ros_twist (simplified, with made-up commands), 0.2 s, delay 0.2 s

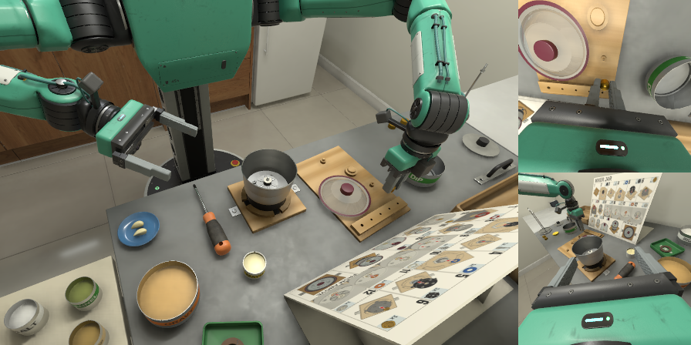R 508 -167 183, 63 73 -26, 76 -65 0, 110. L 678 274 49, 0 -1 -100, -1 100 -1, 17. Base. Camera 906 -230 550, -58 35 -74, 46 89 6

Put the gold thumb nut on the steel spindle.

right_twist: {linear: {x: 0.000, y: 0.000, z: 0.000}, angular: {x: 0.00, y: 0.00, z: 0.00}}
right_gripper: {position: 0.110}
left_twist: {linear: {x: -0.030, y: -0.067, z: 0.168}, angular: {x: 0.00, y: 0.00, z: 0.09}}
left_gripper: {position: 0.000}
cmd_vel: {linear: {x: 0.000, y: 0.000}, angular: {z: 0.00}}
